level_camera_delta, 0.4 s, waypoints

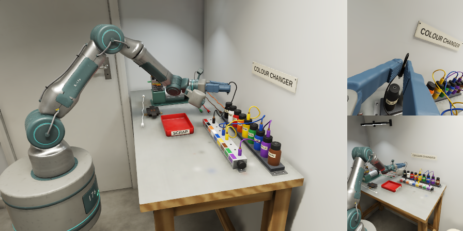R 233 339 1095, 98 4 -19, -19 1 -98, 8. Base. Camera 506, -2 39 92, 100 4 0

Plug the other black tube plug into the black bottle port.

R504521501498497499492 B500500500
